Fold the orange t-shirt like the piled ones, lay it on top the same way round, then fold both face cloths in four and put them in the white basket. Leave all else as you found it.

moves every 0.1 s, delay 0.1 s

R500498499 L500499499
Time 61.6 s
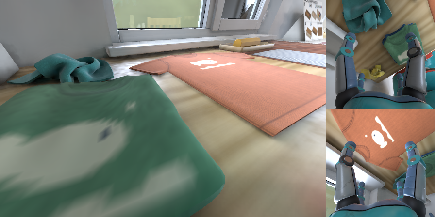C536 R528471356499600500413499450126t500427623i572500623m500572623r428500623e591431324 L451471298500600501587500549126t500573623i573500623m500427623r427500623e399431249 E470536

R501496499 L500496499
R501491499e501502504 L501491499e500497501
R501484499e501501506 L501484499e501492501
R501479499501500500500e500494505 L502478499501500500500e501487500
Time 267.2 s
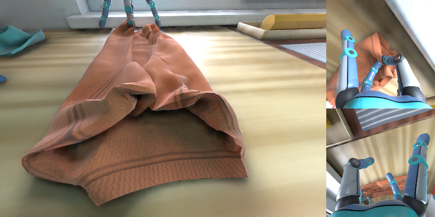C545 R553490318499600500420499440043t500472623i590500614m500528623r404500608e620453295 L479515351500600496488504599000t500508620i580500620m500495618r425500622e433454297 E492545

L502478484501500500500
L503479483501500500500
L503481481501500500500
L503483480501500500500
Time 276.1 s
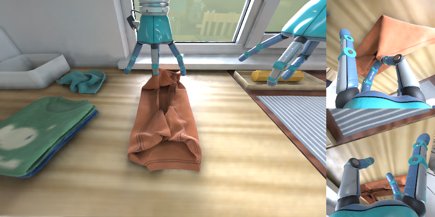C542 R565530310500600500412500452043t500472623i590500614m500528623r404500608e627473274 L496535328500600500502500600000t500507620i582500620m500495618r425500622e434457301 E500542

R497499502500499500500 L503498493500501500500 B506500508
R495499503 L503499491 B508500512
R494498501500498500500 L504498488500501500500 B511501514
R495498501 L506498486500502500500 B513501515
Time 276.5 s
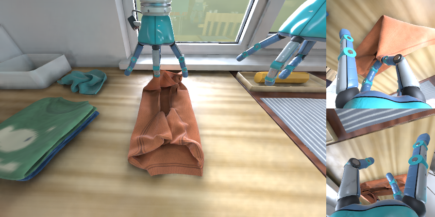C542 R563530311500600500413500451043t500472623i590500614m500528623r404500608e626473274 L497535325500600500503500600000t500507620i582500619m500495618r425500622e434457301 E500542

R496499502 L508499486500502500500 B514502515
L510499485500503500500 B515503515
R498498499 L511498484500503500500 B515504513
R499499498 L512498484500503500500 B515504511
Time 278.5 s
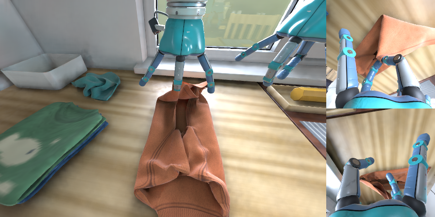C542 R562530310500600500413500452043t500472623i590500614m500528623r404500608e626473275 L509535309499600500515501599000t500507620i583500619m500495618r425500622e443455300 E500542

hold
hold
hold
hold
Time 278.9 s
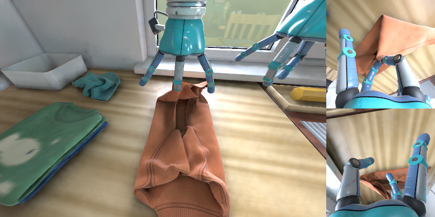C542 R562530310500600500413500452043t500472623i590500614m500528623r404500608e626473275 L509535309499600500515500599000t500507620i583500619m500495618r425500622e443455300 E500542

hold
L499499503
L498499508501500500500
L497499514502500499500
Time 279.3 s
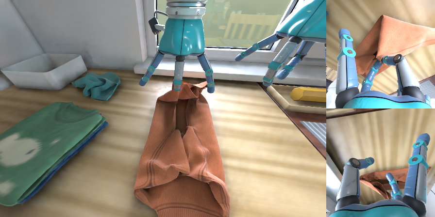C542 R562530310500600500413500452043t500472623i590500614m500528623r404500608e626473275 L509535310499600500515500599000t500507620i583500619m500495618r425500622e442456300 E500542

L497499518503500499500
L496500521503500499500
L496501524503500499500
L496502525503500499500
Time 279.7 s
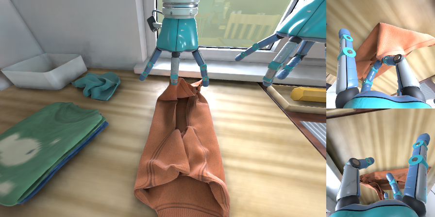C542 R562530310500600500413500452043t500472623i590500614m500528623r404500608e626473275 L507536318501600503515497599000t500507620i583500619m500495618r425500622e441457301 E500542

L496502525503501499500
L496502525504501499500
L496502524504500499500
L495503524504500498500
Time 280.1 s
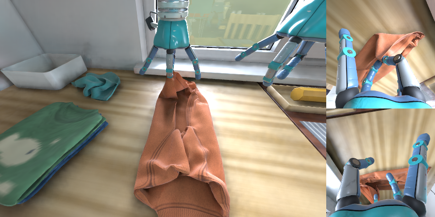C542 R562530310500600500413500452043t500472623i590500614m500528623r404500608e626473275 L506537329502600508516492598000t500507620i583500619m500495618r425500622e441459301 E500542

L495503525505500498500
L495505525505500498500
L496507523505500498500
L496509523506500498500
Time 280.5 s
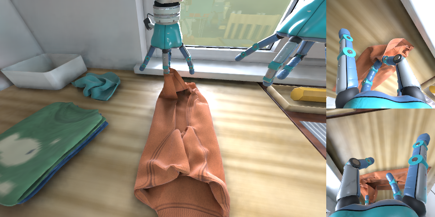C542 R562530310500600500413500452043t500472623i590500614m500528623r404500608e626473275 L504539340505599514516486598000t500507620i583500619m500496618r425500622e441463301 E500542

L496509523506500499500
L498510522506500498500
L500510521507500498500
L500511518506500498500
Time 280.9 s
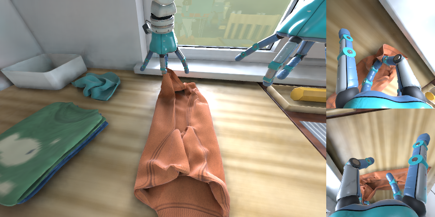C542 R562530310500600500413500452043t500472623i590500614m500528623r404500608e626473275 L503544351508597522515478596000t500507620i583500619m500496618r425500622e442468301 E500542

L501511515506500498500
L501508511505500498500
L501505507504500499500
L500502504
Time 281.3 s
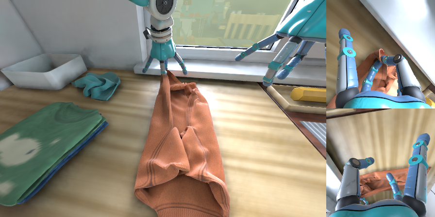C542 R562530310500600500413500452043t500472623i590500614m500528623r404500608e626473275 L503549358510595529514469594000t500507620i583500619m500496618r425500622e444473300 E500542

hold
hold
hold
hold
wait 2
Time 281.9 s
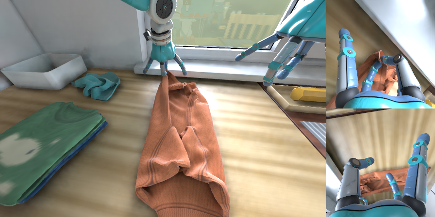C542 R562530310500600500413500452043t500472623i590500614m500528623r404500608e626473275 L503550359511595531514468594000t500507620i583500619m500496618r425500622e445473300 E500542

hold
L498498499
L495499500499500500500
L492500500499500501500
L490500500499499502500
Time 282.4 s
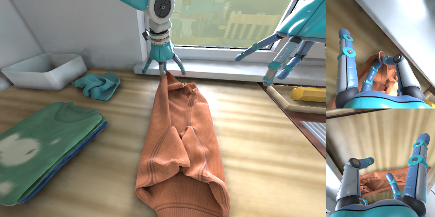C542 R562530310500600500413500452043t500472623i590500614m500528623r404500608e626473275 L502550360510595530514469594000t500507620i583500619m500496618r425500622e444473300 E500542

L488501500499499502500
L487502500498500502500
L486503499
L487503499499500501500
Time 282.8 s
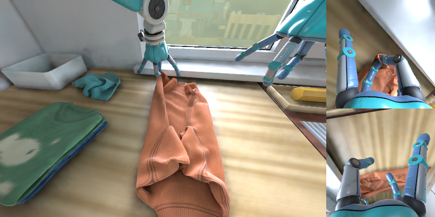C542 R562530310500600500413500452043t500472623i590500614m500528623r404500608e626473275 L496551360507596528515471595000t500507620i583500619m500496618r425500622e442474301 E500542

L487505498499500502500
L488506498498499502500
L489506498
L491505498499500501500
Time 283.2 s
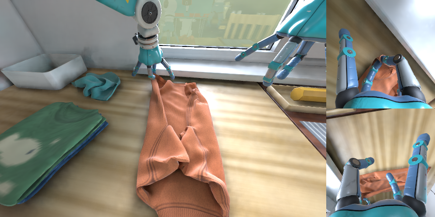C542 R562530310500600500413500452043t500472623i590500614m500528623r404500608e626473275 L491554360505596526514473595000t500507620i583500619m500496618r425500622e439474301 E500542

L493504498
L496503498
hold
L499499499
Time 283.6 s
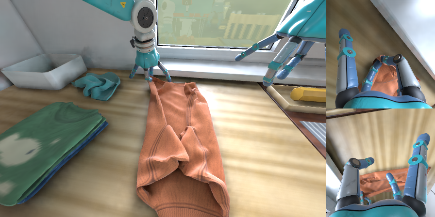C542 R562530310500600500413500452043t500472623i590500614m500528623r404500608e626473275 L488556359504597525515474595000t500507620i583500619m500496618r425500622e437475301 E500542

hold
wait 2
L503498499
L506496500
L508495500501500499500
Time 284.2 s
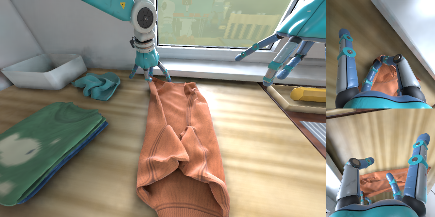C542 R562530310500600500413500452043t500472623i590500614m500528623r404500608e626473275 L489556359504597525515474595000t500507620i583500619m500496618r425500622e437475301 E500542

L510495500502500499500
L513495499502500498500
L516495499502501498500
L516495500503501498500
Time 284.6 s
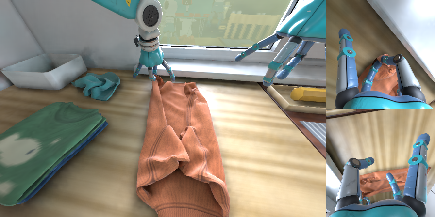C542 R562530310500600500413500452043t500472623i590500614m500528623r404500608e626473275 L493555359506596527514472595000t500507620i583500619m500496618r425500622e439475301 E500542

L516496499503500498500
L517497499502500498500
L517498499502500498500
L516498498502500498500
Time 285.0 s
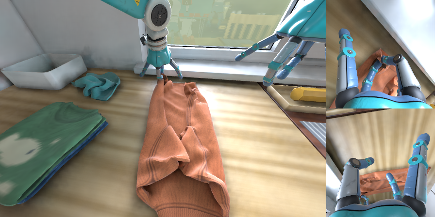C542 R562530310500600500413500452043t500472623i590500614m500528623r404500608e626473275 L500554359509595530514469594000t500507620i583500619m500496618r425500622e444476300 E500542

L516498498502500498500
L516499498503500498500
L517501497503501499500
L516503497503501499500
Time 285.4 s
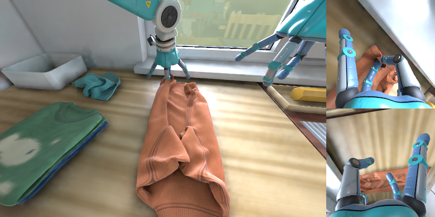C542 R562530310500600500413500452043t500472623i590500614m500528623r404500608e626473275 L507554359512594533513465593000t500507620i583500619m500496618r425500622e449477299 E500542

L515504497503500498500
L513505497
L510504498502500499500
L508504498
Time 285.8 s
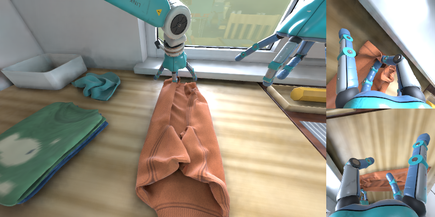C542 R562530310500600500413500452043t500472623i590500614m500528623r404500608e626473275 L514556358514592536513462592000t500507620i583500619m500496618r425500622e454479297 E500542

L505503498
L503501498
hold
hold
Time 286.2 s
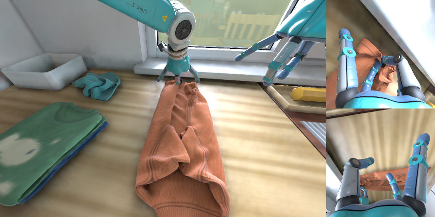C542 R562530310500600500413500452043t500472623i590500614m500528623r404500608e626473275 L517558357514592537513461591000t500507620i583500619m500496618r425500622e456481296 E500542

hold
Lt500478483i504500498m500527475r498500499
Lt500489493i507500495m500514490r490500495
Lt500504501i511500492m500495502r485500492
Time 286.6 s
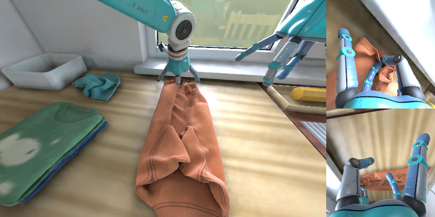C542 R562530310500600500413500452043t500472623i590500614m500528623r404500608e626473275 L517558357514592537513461591000t500508620i584500618m500496618r424500622e456481296 E500542

Lt500509503i508500494m500488505
Lt500510503i506500495m500486505r490500493
Lt500507502i505500496m500489504
Lt500502501r496500496
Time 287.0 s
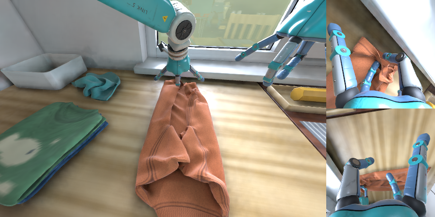C542 R562530310500600500413500452043t500472623i590500614m500528623r404500608e626473275 L517558357514592537513461591018t500516623i593500611m500485622r409500613e456481296 E500542

Lr496500497
L500498500t500504500m500491501
L500497500m500491501
L500494500t500506499m500489500r497500497
L499490499m500491500r497500497
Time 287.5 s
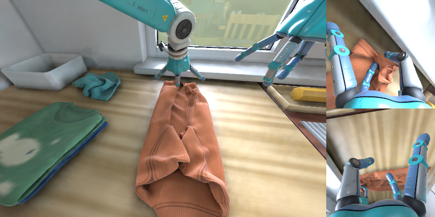C542 R562530310500600500413500452043t500472623i590500614m500528623r404500608e626473275 L517557358514592538513461591028t500520623i595500609m500479623r406500611e456481296 E500542

L498490499t500502500m500493500r497500497
Lm500501500r498500498
Lm500504500
hold
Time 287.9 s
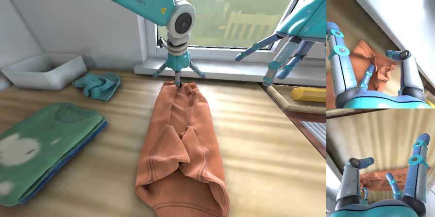C542 R562530310500600500413500452043t500472623i590500614m500528623r404500608e626473275 L516554358514592538513461591039t500524623i595500609m500472623r406500611e455479297 E500542

Lm500503500r498500498
hold
Lr498500498
R500499501500499500500 L499496499t500501500
R499500504500497500500 L498492497r498500498
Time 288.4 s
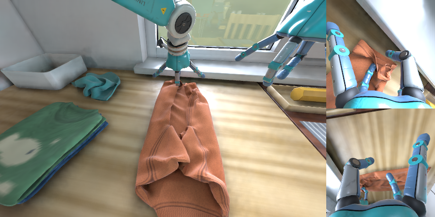C542 R562530310500600500413500452043t500472623i590500614m500528623r404500608e626473275 L516555358514592537513461591035t500524623i595500609m500476623r408500612e455479297 E500542

R498500508500494500500t500501500m500499500 L495488495499500501500t500502500m500498500r496500496
R496501511500491500500 L493485493497500502500t500501500r495500496
R494502514500489500500i508500493m500498500 L490482491496500502500t500502500m500497500
R492503517500487500500t500501500m500499500 L486480488496500502500r498500498
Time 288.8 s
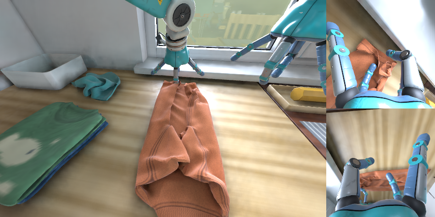C542 R562531313500600500417500444042t500473623i590500614m500528623r404500608e624474277 L514550356513592536513463592037t500525623i595500609m500475623r408500612e452474299 E500542

R489504520501486500500i506500495 L481480487495499502500r498500498
R485504521501486500500 L477482487494499502500t500501500m500499500r498500498
R482505522500486500500i501500499m500499500 L473484488494500502500t500501500m500499500r498500498
R480505523500486500500 L469485488494500502500r497500497e471481502
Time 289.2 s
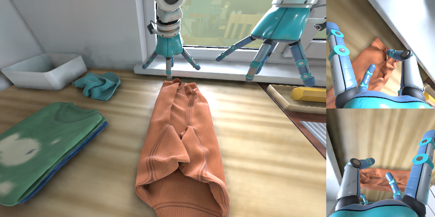C542 R557533322500600500430500429040t500473623i596500608m500527623r404500608e618476282 L506543351510595529514470594041t500527623i595500609m500473623r407500611e443466301 E500542

R477506523501486500500 L466486487493500502500t500501500m500499500r498500498
R475506523501486500500 L465487486493500503500r498500498
R475507522501486500500t500501500 L465487485493500503500t500501500m500499500
R475508522501486500500 L466487484493500502500r498500498
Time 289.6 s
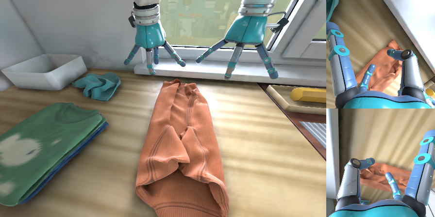C542 R547537332500600499447499415039t500473623i597500608m500526623r404500608e606479290 L492538345507598520515479597043t500528623i595500609m500472623r408500612e429459302 E500542

R474508522501487500500 L468488483493500502500r498500498
R474508521501488500500 L469489482494500502500r498500498
R475509520501489500500m500499500 L471489481494500502500r498500498
R474509519501490500500 L471489479494500502500
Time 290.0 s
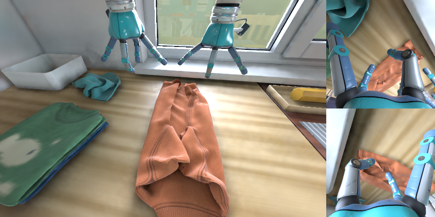C542 R536541342500600500465500406038t500474623i597500608m500526623r404500608e591481296 L478533338504599511515488598044t500529623i595500609m500472623r409500613e416454300 E500542

R475509518500490500500 L474490480495500502500
R477508516500491500500 L477491481495500502500r496500497
R481507513501493500500t500501500 L482493484496500501500
R486505509501495500500 L486495488497500501500
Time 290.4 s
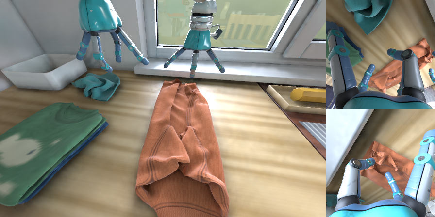C542 R526546350500600499479499402037t500474623i597500608m500525623r404500608e575483298 L466529330501600503516496599044t500529623i595500609m500472623r410500614e406450296 E500542

R491503506501497500500 L491496492498500501500r497500497
Lr497500497
L500498498r497500497
hold
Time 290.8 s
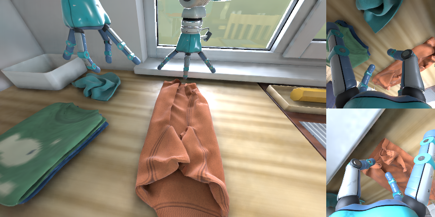C542 R522548354500600500484500401036t500475623i597500608m500525623r404500608e567484298 L462528326500600501516499599044t500529623i595500609m500472623r407500612e402449295 E500542

hold
R499501499500499500500
R499505498t500499500
R498509498
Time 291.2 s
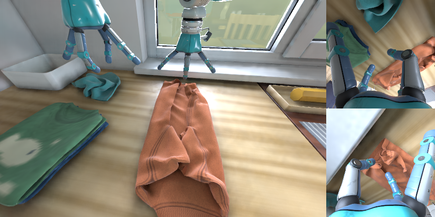C542 R522548354500600500484500401036t500475623i597500608m500525623r404500608e567484298 L462528326500600501516499599044t500529623i595500609m500472623r407500611e402449295 E500542

R498511498500499501500t500499500m500501500
R498513498
R497515498499499500500t500499500
R497514498499498500500m500501500
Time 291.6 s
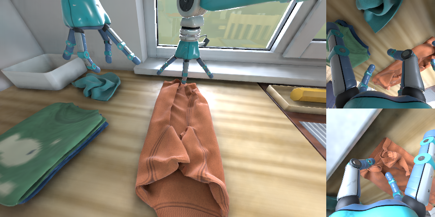C542 R521553353499600500486500401038t500474623i597500608m500526623r404500608e566487298 L462528326500600501516499599044t500529623i595500609m500472623r407500611e402449295 E500542

R498512499
R499509499
R499506499
R499503499500499500500
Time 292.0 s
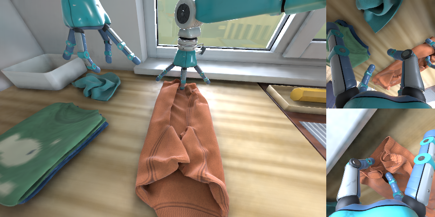C542 R520559353499600499488499401039t500474623i597500608m500526623r404500608e562490297 L462528326500600501516499599044t500529623i595500609m500472623r407500611e402449295 E500542

hold
R500498499500500500500
R500498499
hold
R500499499
R500500499
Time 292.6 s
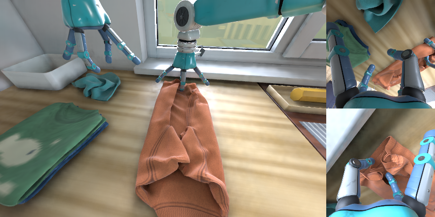C542 R520560353499600498488498401039t500473623i597500608m500526623r404500608e562491296 L462528326500600501516499599044t500529623i595500609m500472623r407500611e402449295 E500542

R500501499
R500502499
R500502499
R500501499
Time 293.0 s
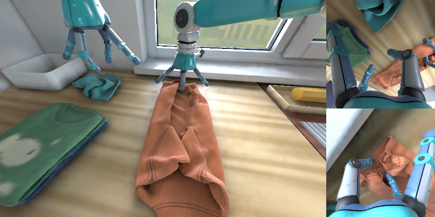C542 R520561353499600499488498401039t500474623i597500608m500526623r404500608e561491296 L462528326500600501516499599044t500529623i595500609m500472623r407500611e402449295 E500542

R500502499
hold
R500501499
L500499500
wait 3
Rt500506498i498500502m500491497r501500501
R500501498t500513495i496500503m500482493r503500503
R500501497t500522489i495500504m500470483r504500504
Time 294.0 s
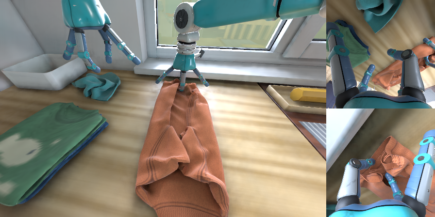C542 R519562353500600499488499401032t500477622i596500609m500522622r404500609e561491296 L462528326500600501516499599044t500529623i595500609m500472623r407500611e402449295 E500542

Rt500526484i495500504m500466475r505500504
R500499498t500518490i495500504m500477484r505500504
R500499498t500512494i495500504m500485492r505500504
R500500498t500511494i494500504m500486492r506500504
